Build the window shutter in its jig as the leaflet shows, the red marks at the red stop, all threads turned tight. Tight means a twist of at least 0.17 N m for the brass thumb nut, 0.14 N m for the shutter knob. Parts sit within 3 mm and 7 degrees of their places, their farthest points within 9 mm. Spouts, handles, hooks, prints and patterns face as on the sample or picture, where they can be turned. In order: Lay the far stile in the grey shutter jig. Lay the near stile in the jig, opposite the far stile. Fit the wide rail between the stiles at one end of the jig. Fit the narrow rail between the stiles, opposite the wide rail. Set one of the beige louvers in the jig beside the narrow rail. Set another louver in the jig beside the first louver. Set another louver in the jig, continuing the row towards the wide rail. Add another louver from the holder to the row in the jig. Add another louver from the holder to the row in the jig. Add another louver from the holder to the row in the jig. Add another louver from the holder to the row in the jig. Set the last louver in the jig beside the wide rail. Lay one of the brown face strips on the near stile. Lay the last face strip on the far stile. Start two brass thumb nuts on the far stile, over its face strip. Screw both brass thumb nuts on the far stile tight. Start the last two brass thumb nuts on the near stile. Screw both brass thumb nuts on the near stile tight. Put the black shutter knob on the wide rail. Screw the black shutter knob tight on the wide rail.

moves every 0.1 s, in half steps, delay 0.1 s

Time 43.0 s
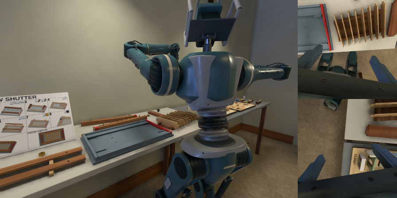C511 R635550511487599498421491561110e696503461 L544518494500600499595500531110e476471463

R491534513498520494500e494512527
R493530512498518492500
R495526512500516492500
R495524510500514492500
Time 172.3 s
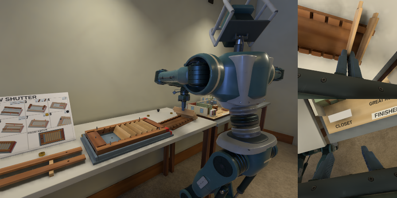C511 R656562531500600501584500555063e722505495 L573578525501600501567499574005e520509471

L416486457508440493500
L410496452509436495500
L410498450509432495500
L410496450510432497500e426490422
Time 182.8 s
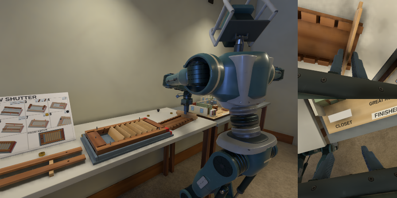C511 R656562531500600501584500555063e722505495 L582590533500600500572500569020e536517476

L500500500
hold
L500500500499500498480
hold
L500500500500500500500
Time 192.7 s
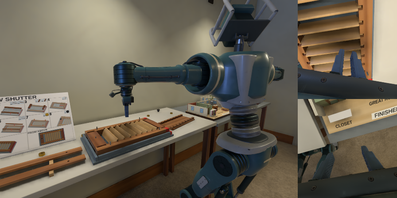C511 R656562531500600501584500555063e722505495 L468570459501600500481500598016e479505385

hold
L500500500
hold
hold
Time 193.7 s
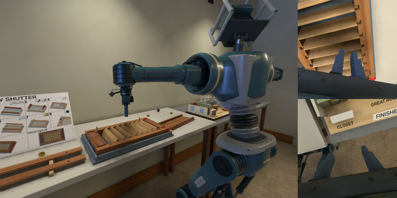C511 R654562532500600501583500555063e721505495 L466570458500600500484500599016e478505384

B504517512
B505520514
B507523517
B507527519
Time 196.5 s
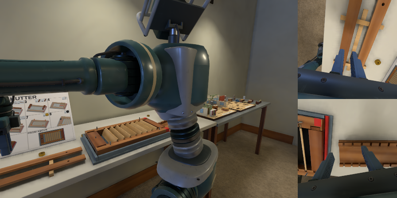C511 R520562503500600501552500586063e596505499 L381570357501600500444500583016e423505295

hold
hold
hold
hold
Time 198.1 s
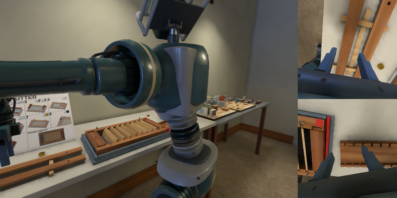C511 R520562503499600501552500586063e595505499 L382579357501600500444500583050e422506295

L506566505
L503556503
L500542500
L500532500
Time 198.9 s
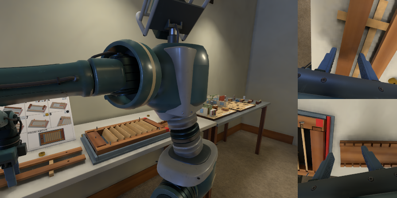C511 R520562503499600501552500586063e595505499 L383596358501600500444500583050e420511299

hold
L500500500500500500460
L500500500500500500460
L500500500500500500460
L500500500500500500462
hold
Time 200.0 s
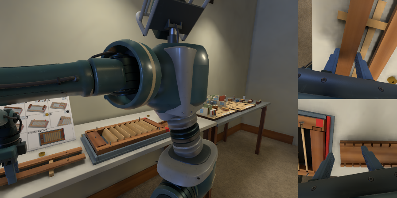C511 R520562503499600501552500586063e595505499 L383594358500600500444500583035e420510299

L522424512
L546424528
L569438542
L585462551e492490509
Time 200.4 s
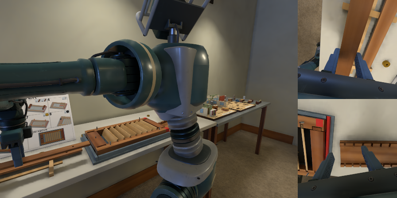C511 R520562503499600501552500586063e595505499 L390580362500600500444500583035e422507296

L592482555e487494519
L595492559e480498529
L595494559e476500537
L593494559e471500549
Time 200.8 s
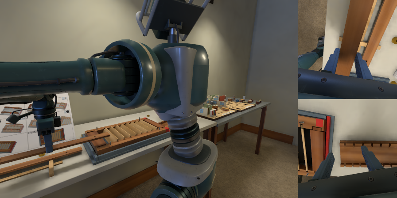C511 R520562503500600501552500586063e595505499 L409575374500600500444500583035e419506299

L595496559
L595494559
L595494557
L593494557501498498500
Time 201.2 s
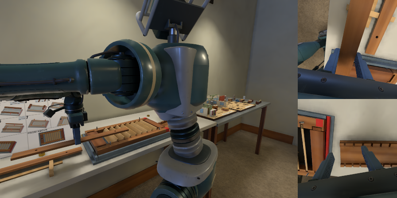C511 R520562503500600501552500586063e595505499 L429574386500600500444500583035e413507312

L595494559
L595494559e481504617
L593494557500500500500e489504622
L593494557e502506629
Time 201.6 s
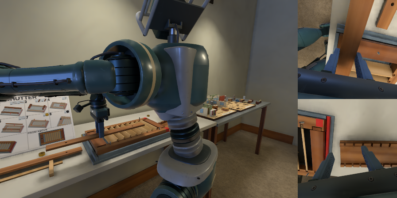C511 R520562503500600501552500586063e595505499 L449573399500600500443500582035e407509333

L593494557e512506628
L593494559
L593494557
L589496552
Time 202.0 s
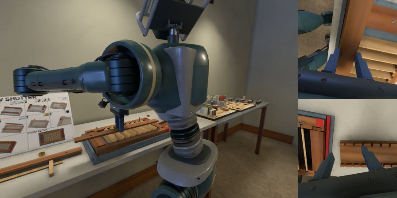C511 R520562503500600501552500586063e595505499 L469572411500600500443500582035e409510361

L574504544
L552524532
L529542518
L512540507
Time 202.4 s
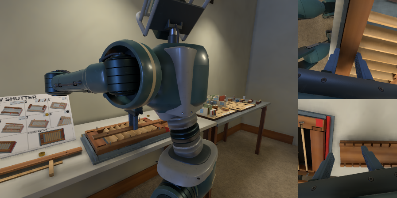C511 R520562503499600501552500586063e595505499 L483575419500600500443500582035e417513381

L504528501
L500514500
hold
hold
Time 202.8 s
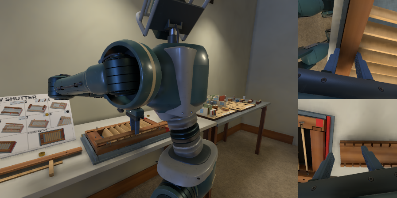C511 R520562503499600501552500586063e595505499 L484580420500600500443500582035e419517382

L500502500
L500508500
L500518500
L500522500
L500522500
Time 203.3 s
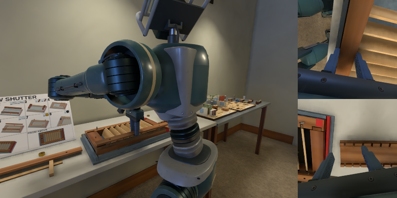C511 R520562503499600501552500586063e595505499 L484583420501600500443500582035e419519382

L500520500
L500518500
L500510500
L500504500
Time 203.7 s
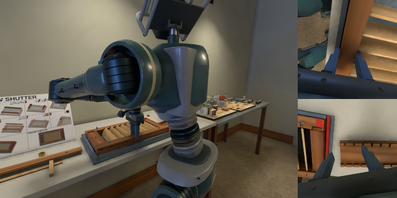C511 R520562503499600501552500586063e595505499 L484586420500600500443500582035e419520382

hold
hold
L500502500500500500515
hold
hold
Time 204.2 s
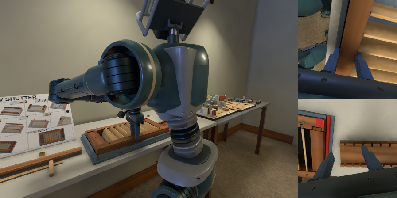C511 R520562503499600501552500586063e595505499 L484587420500600500443500582045e419521382

hold
L500492500
L498478501
L496462499
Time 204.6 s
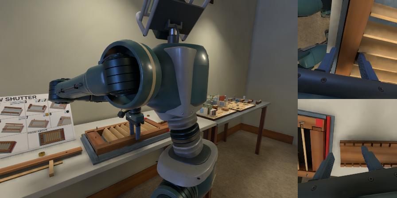C511 R520562503499600501552500586063e595505499 L484586420500600500443500582050e419521382

L493450496
L476450489
L450462480
L426478470
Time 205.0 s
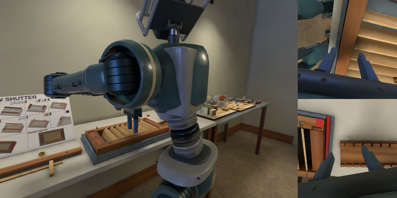C511 R520562503499600501552500586063e595505499 L478575418500600500443500582050e415514376

L409490463
L402494459
L400496460
L402496461
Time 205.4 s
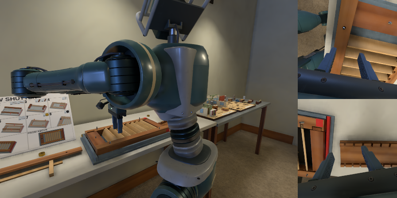C511 R520562503499600501552500586063e595505499 L458574410501600500443500582050e407510354

L400496460e490480392
L400496460e499482400
L400496460e505484406
L402496459
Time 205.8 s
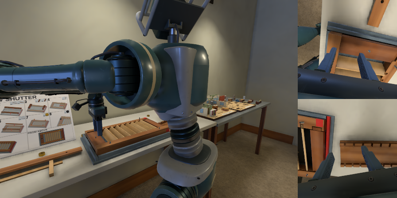C511 R520562503499600501552500586063e595505499 L440573402501600500443500582050e407508337

L400494460
L402496461
L400496460
L400496460
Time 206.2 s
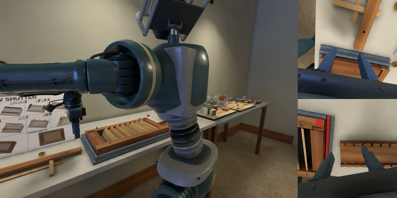C511 R520562503499600501552500586063e595505499 L416572392501600500443501582050e410506318

L398494460
L400496460
L402496459
L402496461
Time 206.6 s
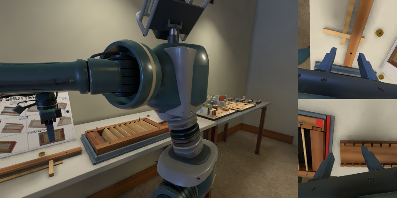C511 R520562503499600501552500586063e595505499 L395571383501600500443500582050e413506311

L405496464e499492498
L415496467
L429496472
L447498478
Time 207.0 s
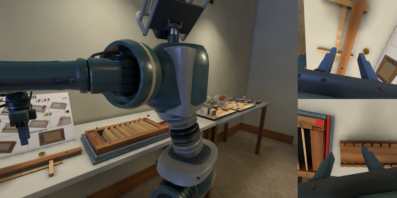C511 R520562503499600501552500586063e595505499 L377570376501600500443500582050e413505311

L464498486
L481498491
L493500496
hold
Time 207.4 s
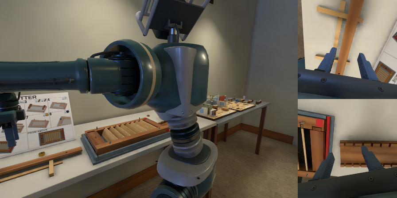C511 R520562503499600501552500586063e595505499 L372570374501600500443500582050e413505312

hold
hold
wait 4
L500516500
L500534500
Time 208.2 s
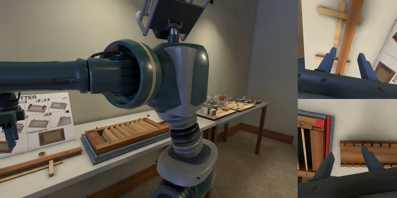C511 R520562503499600501552500586063e595505499 L372570374501600500443500582050e413505312

L502556501
L502570501
L500574500
L498566501500502500500
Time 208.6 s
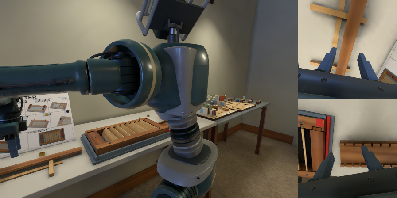C511 R520562503499600501552500586063e595505499 L372583374501600500443501582050e412508313

L501556502
L500544500
L500534500
L500526500
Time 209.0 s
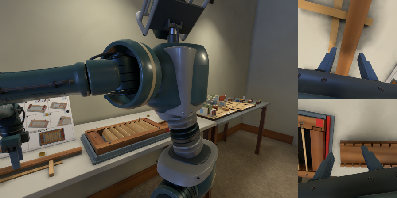C511 R520562503499600501552500586063e595505499 L372594374501600500444501583050e412513315

L500514500
hold
hold
L500500500500500500460
L500500500500500500460
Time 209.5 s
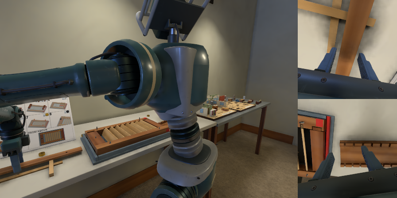C511 R520562503499600501552500586063e595505499 L372596374501600500444501583050e412514316

L500500500500500500460
L500500500500500500460
hold
hold
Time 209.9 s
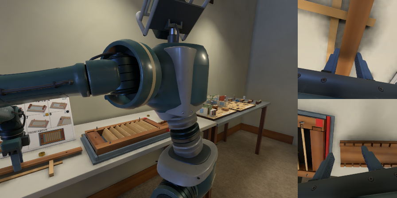C511 R520562503499600501552500586063e595505499 L372596374501600500444501583035e412514316

L500498500
L500486500
L501468502
L507442508e500472492
L518422519
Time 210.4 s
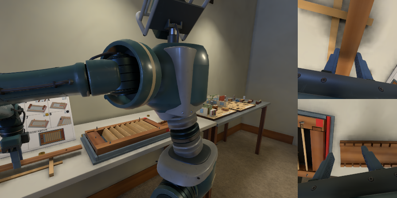C511 R520562503499600501552500586063e595505499 L372592375501600500444501583035e412513315

L538422541
L554438561
L565462574
L573480582
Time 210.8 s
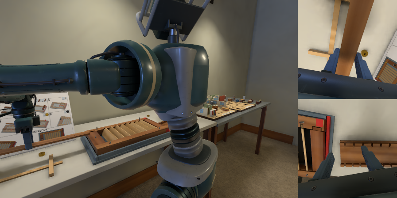C511 R520562503499600501552500586063e595505499 L383577386501600500444500583035e410507318

L576492585
L574494584
L576494585e488496569
L576494585
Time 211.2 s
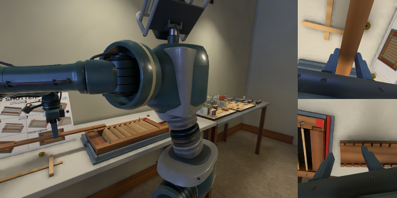C511 R520562503499600501552500586063e595505499 L397575402501600500444501583035e408507327

L574494584
L574496584
L576494584502498499500
L576494585
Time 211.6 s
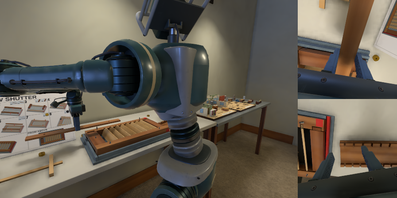C511 R520562503500600501552500586063e595505499 L412574420501600500444501583035e406507344

L574494584
L574492584e521494596
Re500500500 L574492584
L576492584
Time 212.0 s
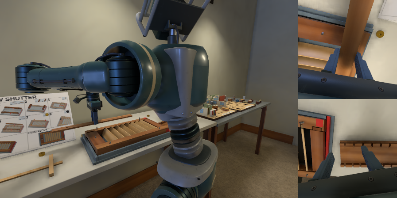C511 R520562503499600501552500586063e595506499 L428573438501600500443500582035e409507363

L576494584
L574496584
L568496580
L563502571
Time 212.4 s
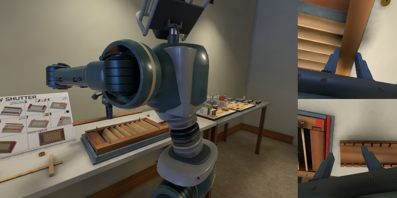C511 R520562503500600501552500586063e595505499 L446572458501600500443501582035e421507387

L544522549
L526540530
L510540512
L503530503
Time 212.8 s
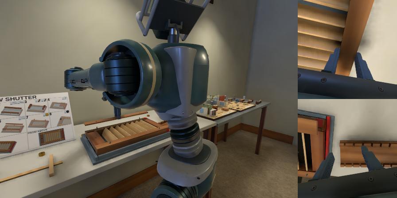C511 R520562503499600501552500586063e595505499 L452577465501600500443500582035e427510394

L500516500
hold
hold
hold
L498510499
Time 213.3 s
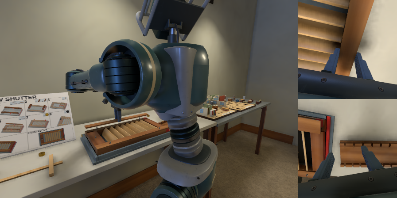C511 R520562503499600501552500586063e595505499 L452580465501600500443500582035e428512395

L498520499
L498524499
L500522500
L500520500
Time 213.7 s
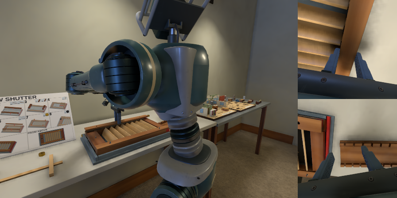C511 R520562503499600501552500586063e595505499 L452585465501600500443500582035e428514395

L500518500
L500512500
hold
hold
R500500500500500500478 L500504500498500501515
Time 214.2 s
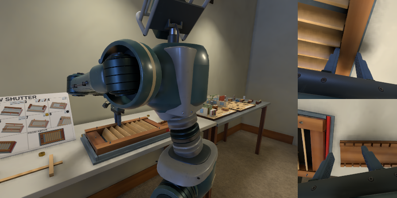C511 R520561503499600501552500586063e595505499 L452587465501600500443500582035e428516395

hold
hold
hold
R500500500
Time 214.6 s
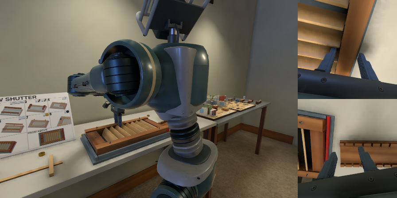C511 R520562503499600501552500586045e595505499 L452587465501600499443501582050e429516395

hold
R499502502 L500496500
R495506510500498500500 L500482500502500499500
R488512522500494500500 L498466499
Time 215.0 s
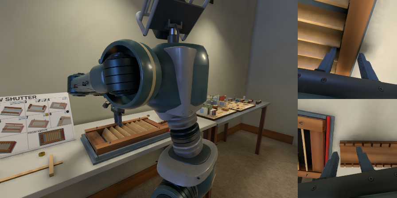C511 R519562504499600501551500586041e595505499 L452586465501600500443500582050e428515395

R480522544500488500500 L494452495502496499500
R473530563500484500500 L486448488500492500500
R467538577500482500500 L463460469500480500500
R463542584500480500500 L439478450500464500500
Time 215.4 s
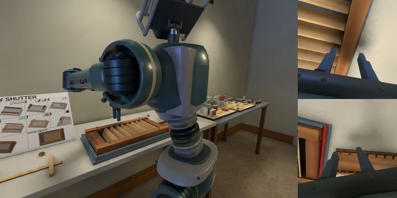C511 R514568516499600500542500591041e588508503 L448576462500600501437500578050e424510391

R462544587502478499500 L422494436498454501500
R462544589502478499500 L416500430498452501500
R464544586501478502500 L413504426499450498500
R464542582501480502500 L413504426499448498500
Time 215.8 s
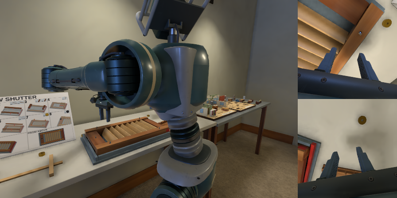C511 R505577534499600500527500596041e575514507 L431575448500600501414500551050e414509374

R470534568502484499500 L415504428498448501500
R476528558502486499500 L413504426498448501500
R483518541502490501500 L413504428500450500500
R489512526502494501500 L411502427500450500500
